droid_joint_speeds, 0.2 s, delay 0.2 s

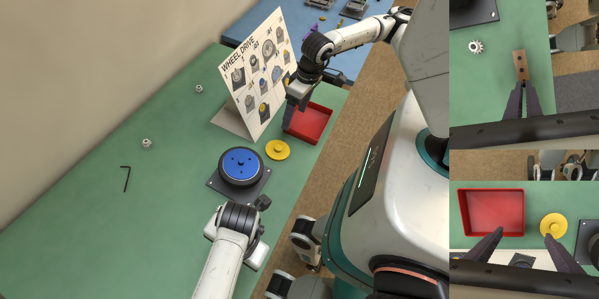R joints 85 69 -82 130 -89 94 -109, 340 -271 94, 0 0 -100, 17 98 0, 95. L joints 117 54 -125 138 -89 70 -14, 304 210 58, 0 0 -100, -100 5 0, 8. Torso joints 336. Base. Camera 254 344 730, 28 -49 -82, -86 -50 0

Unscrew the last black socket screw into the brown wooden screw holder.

[0.01, -0.01, 0.00, -0.01, 0.01, 0.01, 0.00, 0.26, -0.21, 0.03, 0.09, -0.03, -0.14, 0.03, 0.02, 1.00, -0.003, 0.000, 0.000, 0.00]
